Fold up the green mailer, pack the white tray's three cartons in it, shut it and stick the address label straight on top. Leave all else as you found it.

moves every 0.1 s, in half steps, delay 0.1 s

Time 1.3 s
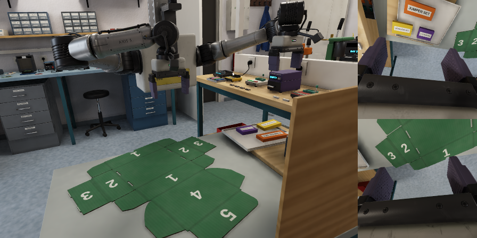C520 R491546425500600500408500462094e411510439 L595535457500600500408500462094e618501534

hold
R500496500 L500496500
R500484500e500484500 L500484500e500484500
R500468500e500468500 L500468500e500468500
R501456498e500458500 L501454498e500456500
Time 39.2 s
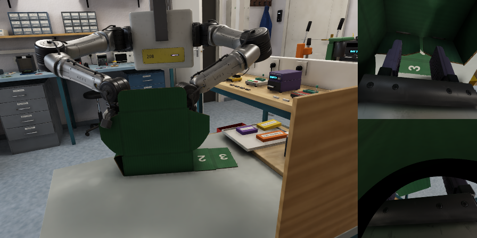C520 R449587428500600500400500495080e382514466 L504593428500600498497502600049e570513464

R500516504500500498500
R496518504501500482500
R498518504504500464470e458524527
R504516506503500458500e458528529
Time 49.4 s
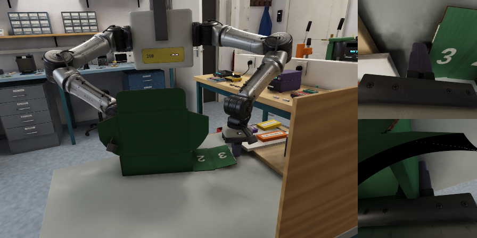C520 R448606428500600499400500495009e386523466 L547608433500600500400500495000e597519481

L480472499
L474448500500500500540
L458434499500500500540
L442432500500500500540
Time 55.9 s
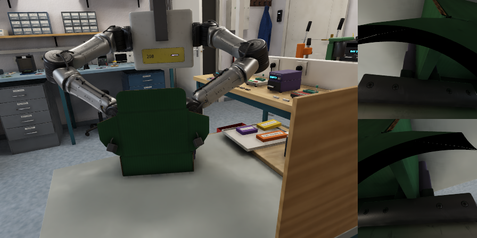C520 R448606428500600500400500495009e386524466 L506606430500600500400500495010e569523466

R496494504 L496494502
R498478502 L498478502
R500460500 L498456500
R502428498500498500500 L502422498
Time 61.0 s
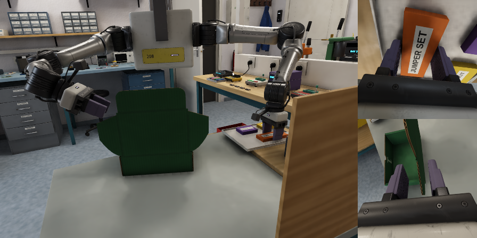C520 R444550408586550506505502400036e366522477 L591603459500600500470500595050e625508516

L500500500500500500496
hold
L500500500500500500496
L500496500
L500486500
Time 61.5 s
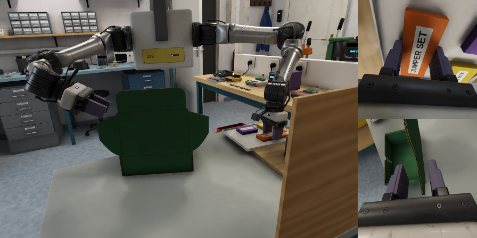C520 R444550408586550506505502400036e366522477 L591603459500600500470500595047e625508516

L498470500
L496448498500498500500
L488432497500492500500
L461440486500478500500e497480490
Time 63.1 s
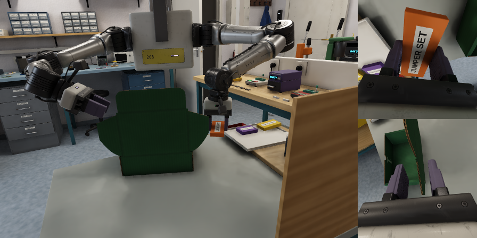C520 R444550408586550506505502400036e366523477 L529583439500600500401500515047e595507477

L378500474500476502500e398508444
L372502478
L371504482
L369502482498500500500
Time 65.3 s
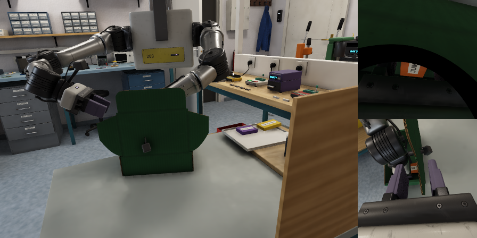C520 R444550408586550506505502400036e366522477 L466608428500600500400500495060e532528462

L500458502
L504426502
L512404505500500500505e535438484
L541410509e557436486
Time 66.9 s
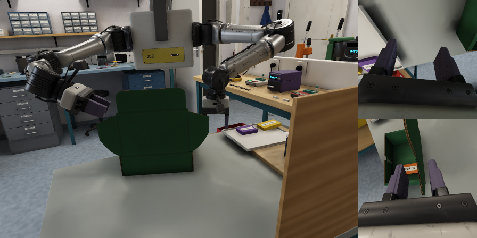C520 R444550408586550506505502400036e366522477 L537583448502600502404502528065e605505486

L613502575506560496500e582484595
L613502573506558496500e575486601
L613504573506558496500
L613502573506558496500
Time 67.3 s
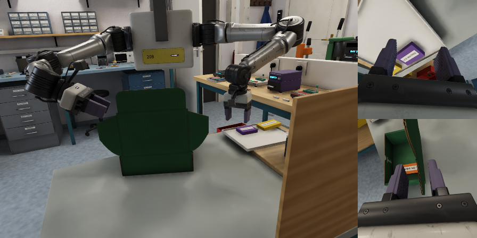C520 R444550408586550506505502400036e366522477 L559584462506600503422502563065e618503502

L611504573506560496500
L604506568506556496500
L594512560504548496500
L567528542502534498500
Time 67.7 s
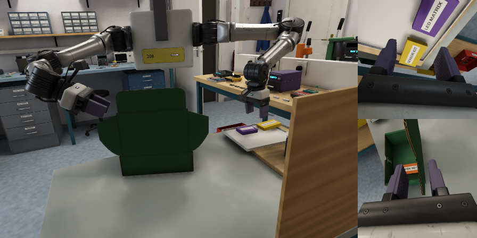C520 R444550408586550506505502400036e366522477 L585585479510599504459501591065e630504534

L537542522502518498500
L514538507
L504526500
L502514500500500500500
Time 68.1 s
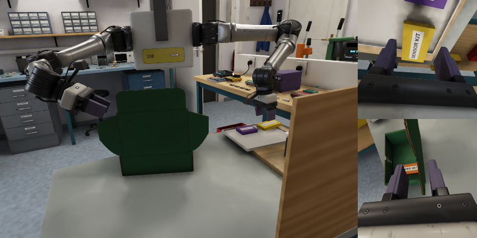C520 R444550408586550506505502400036e366522477 L592592484512599503470500595065e631505537

hold
hold
hold
hold
hold
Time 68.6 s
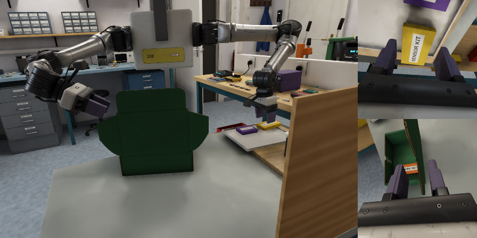C520 R444550408586550506505502400036e366522477 L592593484512599503470500595065e631505537

L502506500500500500507
L506514502500500502496
L510526503502498504500
L512534505502498504496
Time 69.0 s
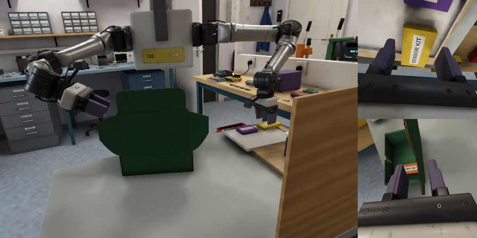C520 R444550408586550506505502400036e366522477 L594596484510599504470499595072e631506536

L512530503502498502496e498512498
L508520503500498502500
L504510504500498502496
L500502500500500500496
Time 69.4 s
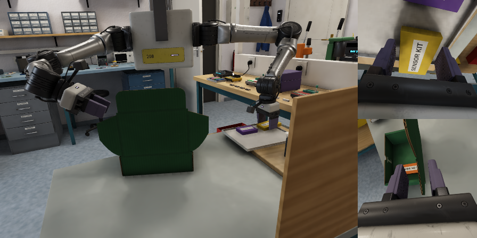C520 R444550408586550506505502400036e366522477 L595601485509600505468498595068e631507536

hold
L500498498500500500496
L500500500500500500496
L500500500500500500496
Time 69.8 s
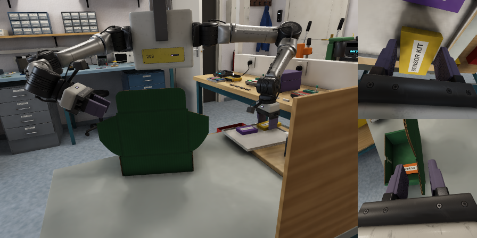C520 R444550408586550506505502400036e366522477 L595601485509599505468498595064e631507536

L500500500
hold
L500500500500500500496
hold
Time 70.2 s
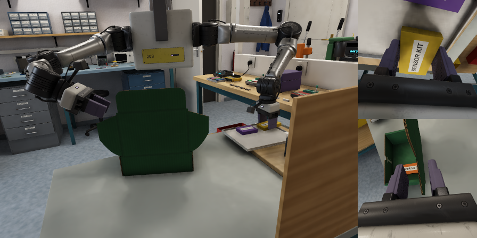C520 R444550408586550506505502400036e366522477 L595601485509599505469498595060e631507536

L500500500500500500496
hold
L500500500500500500496
hold
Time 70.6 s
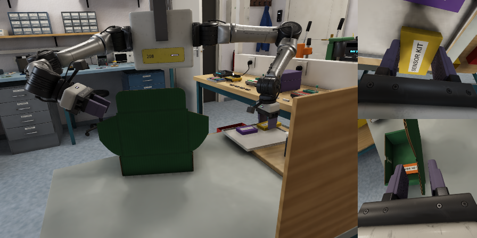C520 R444550408586550506505502400036e366522477 L595601485509599505469498595054e631507536

hold
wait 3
L500500500500500500496
hold
hold
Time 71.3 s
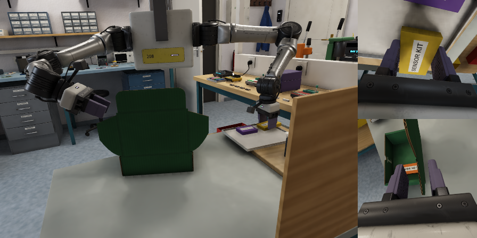C520 R444550408586550506505502400036e366522477 L595601485509599505469498595054e631507536

L500486500
L500470500
L496448498500498500500
L488434493500494500500
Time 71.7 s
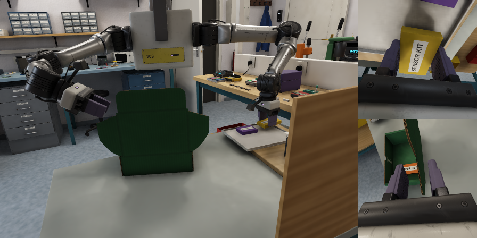C520 R444550408586550506505502400036e366522477 L595595485509599505468498595054e631506539

L462440474498482500500
L433460456498468500500
L408480440496456502500
L394490433496450502500e466502380
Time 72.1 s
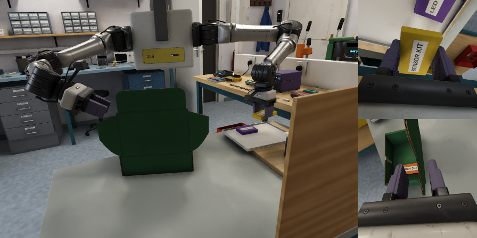C520 R444551408586550506505502400036e366522477 L585586478508600505452499588054e630505534

L389496431496446502500
L389494429494446502500
L389496429494446502500
L389496429496446502500e433512394
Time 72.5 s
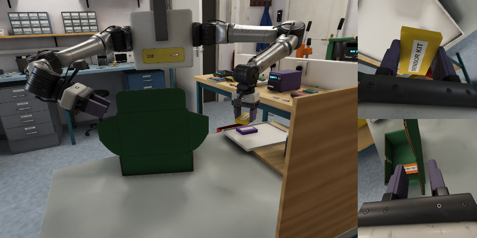C520 R444550408586550506505502400036e366522477 L561585463505600504422501563054e622507509

L389496429496446502500e425508399
L389494429494446502500
L389494429494446502500
L389496431496446502500
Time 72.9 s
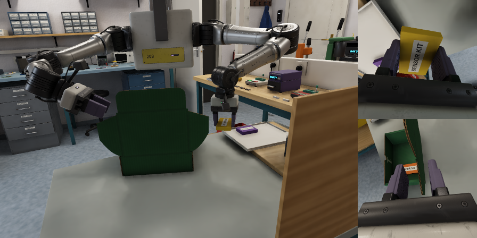C520 R444550408586550506505502400036e366522477 L537584448502600502404501527054e606509487

L388496435496454502500e407510430
L384498443496464502500
L381502451496480502500
L377506462498492502500
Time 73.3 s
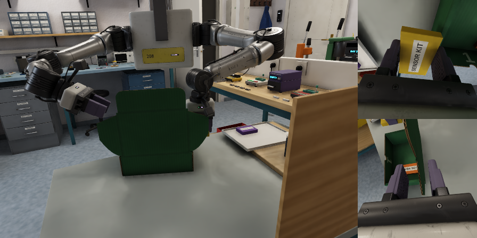C520 R444550408586550506505502400036e366522477 L509583433500600500400500496054e579514468

L386512467e391514459
L400522472
L433542480
L467564490
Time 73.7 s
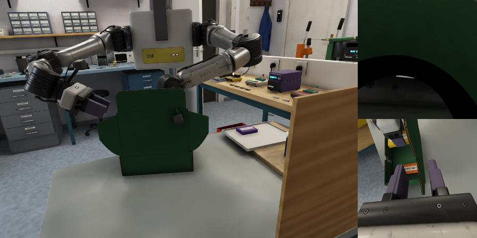C520 R444550407586550506505502400036e366522477 L488588427500600500400500495054e558518462

L492574497
L502572498
L502558498
L502542498500500500513
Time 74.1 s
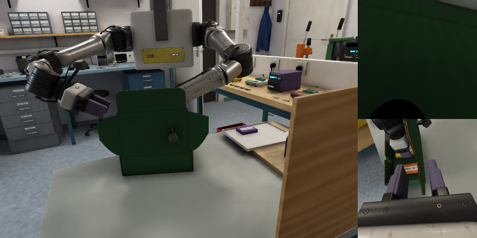C520 R444550408586550506505502400036e366522477 L487603427500600500400500495054e554527463

L502526500e492508501
L502514500
hold
L500502500
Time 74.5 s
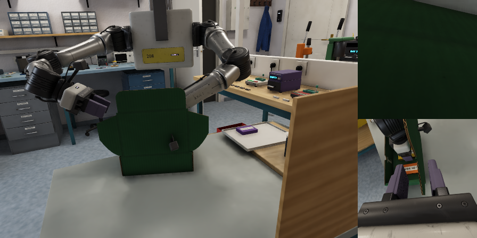C520 R444550408586550506505502400036e366522477 L487607427500600500400500495067e553529463

hold
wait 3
L500480502
L500456506
L505424510
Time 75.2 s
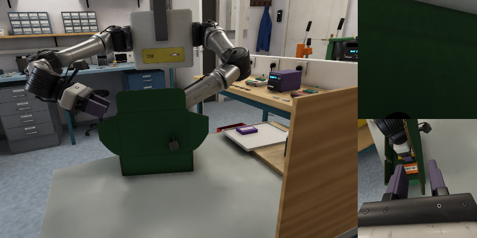C520 R444550408586550506505502400036e366522477 L487604427500600500400500495067e554526463

L517404515
L547414521e562446502
L582440525e587456517
L612470529500502498500e608468533
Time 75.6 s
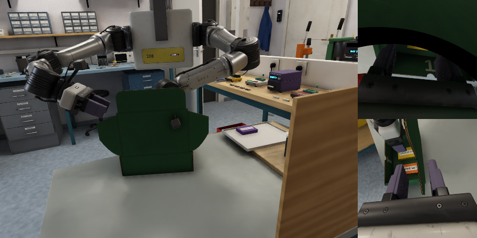C520 R444550407586550506505502400036e366522477 L493586431500600500400500495067e568516464

L628488532500506498500e613478545
L625498540502516500500e612484555
L609498547502530500500e600484558
L596502556502546500500e590484560
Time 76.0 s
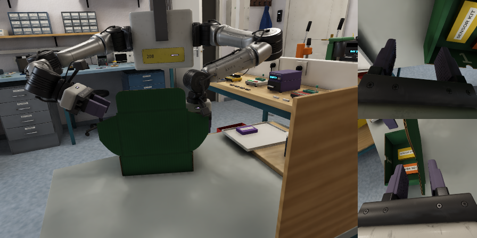C520 R444550408586550506505502400036e366522477 L519583438500600500400500504067e591512475

L588504563502556500500
L584504567500560500500
L582502567500562500500
L582502565500562498500
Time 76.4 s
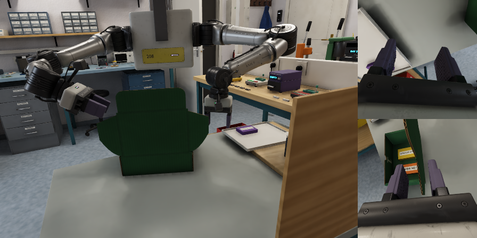C520 R444550408586550506505502400036e366522477 L538584452500600500410500544067e608509490

L582504565500562498500
L582504567502562500500e560484586
L582504567502562500500e556484593
L580506561500558500500e546488591
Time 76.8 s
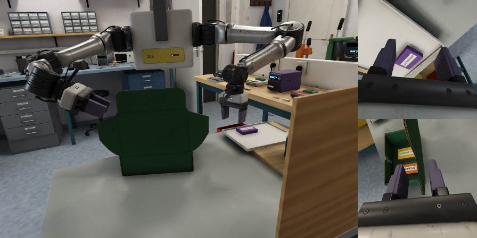C520 R444550408586550506505502400036e366522477 L554584464500600500435500576067e619507504

L572512556500554500500
L549528539500538498500
L525542520500520498500
L508540505
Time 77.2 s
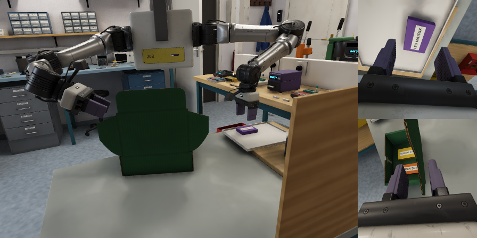C520 R444551408586550506505502400036e366522477 L569589476500600500469500595067e627507521

L502528500
L500514500
L500504500500500500500
hold
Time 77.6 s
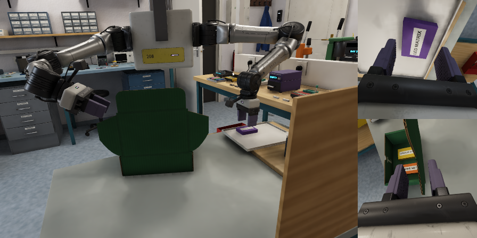C520 R444550408586550506505502400036e366522477 L570594477500600500470500595067e626508520

hold
hold
L500506500
L500516500500500500496
L500530500
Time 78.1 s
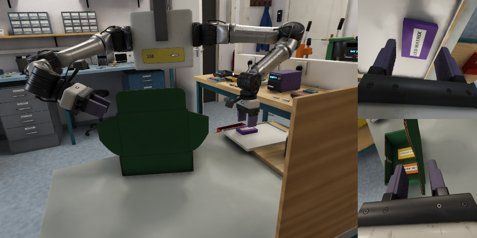C520 R444550408586550506505502400036e366522477 L570596477500600500470500595067e626509520

L502536500
L502532500
L502522502500500500496
L500510502
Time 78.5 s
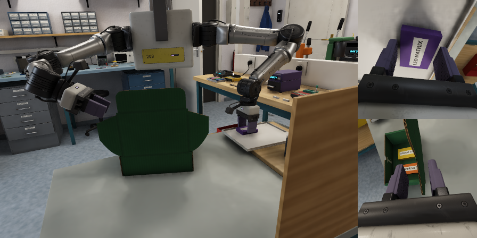C520 R444550408586550506505502400036e366522477 L570602477500600500470500596059e625511517

L500504500500500500496
hold
L500500500500500500496
hold
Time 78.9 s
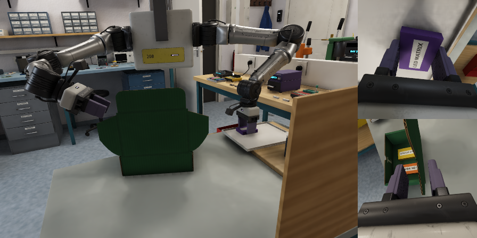C520 R444550408586550506505502400036e366522477 L570602477500600500470500596054e625511517

hold
L500486500
L500470500500500500496
L496446496500498500500
R500500500 L489432491500492500500
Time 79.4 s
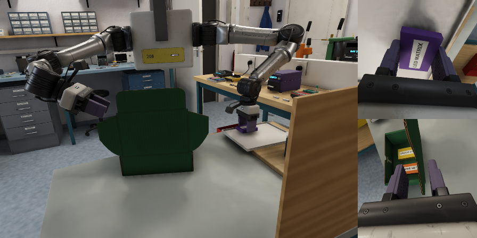C520 R444550408586550506505502400036e366522477 L570598477500600500470500595054e626509519

L470440476500478500500
R498500500 L451460461500464500500e481486447
L432476446500452500500
L422488437500444500500
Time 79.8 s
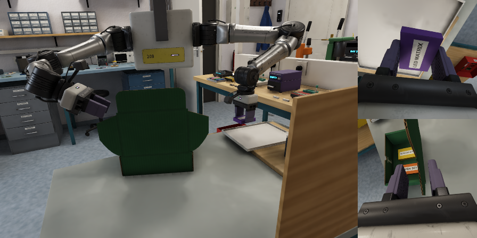C520 R444551408586550506505502400036e366522477 L562587471500600500452500588054e622507510

L420494435500442502500
L420494437500442502500
R506504502 L420492437500440500500
R514508501 L420492435500440500500
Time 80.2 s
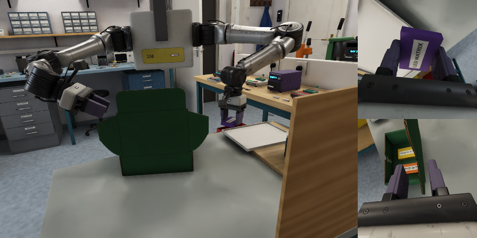C520 R444550408586550506505502400036e366522477 L547585459500600500423500564054e613509496

R528516502 L420492435498442500500e429508428
R540522503 L420492437500442500500e430502434
R546526503 L418492439500444500500
R544526501 L414494441498448500500
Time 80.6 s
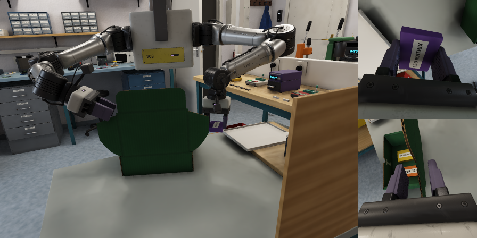C520 R451554408586550506505502400036e370525475 L528584443500600501402500519054e594511477

R532520502 L403498450498464500500
R520512503498502500464 L387502461500480502500
R508506501 L378506468500490502500e393510451
R502502500500500500500 L378510474
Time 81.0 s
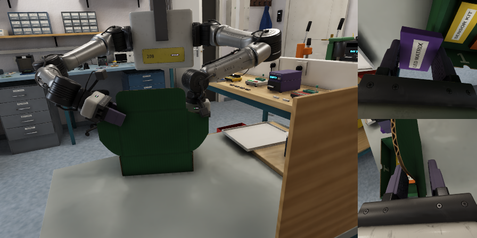C520 R457558409586550505505501400036e372527474 L506584433500600501400500496054e573515466

L405526480
L437546486
L472564494
L492570497
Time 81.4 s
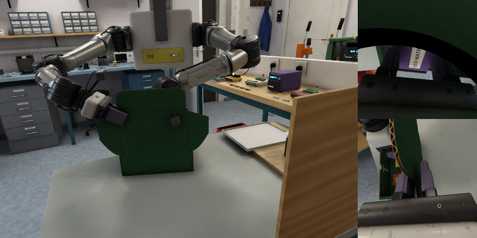C520 R457558408586550505505502400010e373527474 L488589429500600501400500495054e559519462

L502560498
L502544500498500500513
L502526500
L502516500
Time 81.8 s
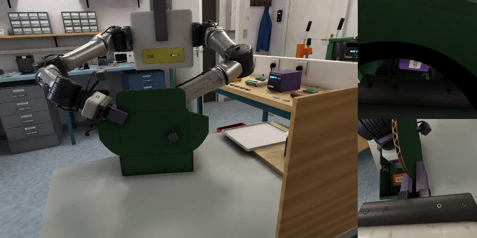C520 R457558409586550505505502400003e373527474 L487602429500600500400500495054e555527463

hold
L500502500
hold
hold
hold
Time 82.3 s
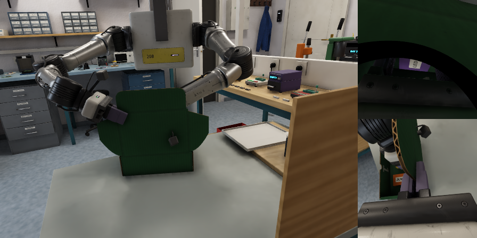C520 R457558409586550505505502400003e373527474 L487603429500600500400500495067e555528463

hold
L500472502e508476496
L502440504500502500483e513458491
R500500500 L508412503500508500500e526446492
L518406507502516500500e536442496
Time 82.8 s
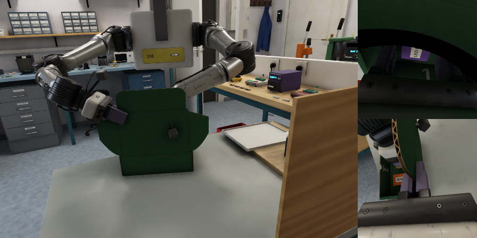C520 R457558409586550505505502400003e373527474 L487595429500600500400500496067e556523463

L537430510502534500500e546456503
L555464513500552498500e555472511
L565482512500560498500e559482516
L567484510500562500500e559480518
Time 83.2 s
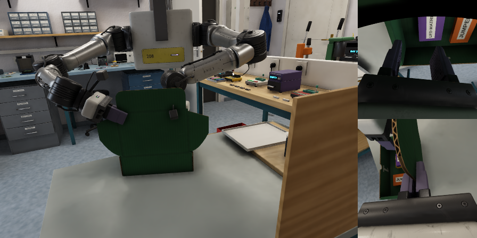C520 R457558409586550505505502400003e372527474 L498582432500600499405500531050e569513464

L567484510500562500500
L565484510500560502500
L556484504495554510500
L546486497489548521500
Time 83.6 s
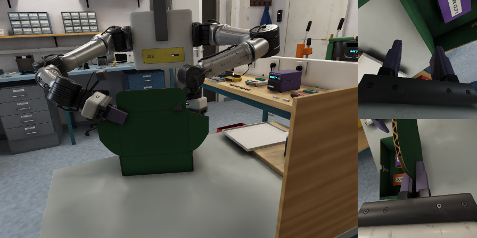C520 R457558409586550505505502400003e372527474 L511578433496600498427499568050e583510470

L535488490486542531500
L527490484483536541500
L523488483481532549500e568522556
L521488485481530549500e560524554
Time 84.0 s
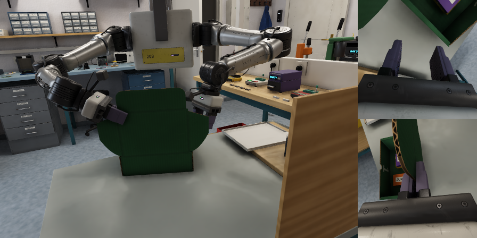C520 R457558409586550505505502400003e372527474 L518576431467594491451491586050e598513480

L521486483479530549500e549534553
L521486483479532549500e539542550
L523484485479532551500
L523484483479532549500
